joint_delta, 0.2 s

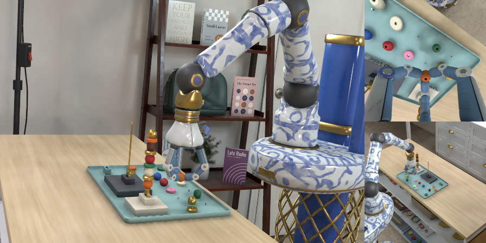R joints -26 43 -32 96 28 49 -90, 555 27 54, 0 -1 -100, 30 95 -1, 16, tips 0 -16 132, 15 8 132, -14 7 132. Torso joints 529. Camera 1315 866 406, -66 -73 -18, -75 65 9

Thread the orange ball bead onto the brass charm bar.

R481460456472481574571485t500505497i492495495m508496495 T498
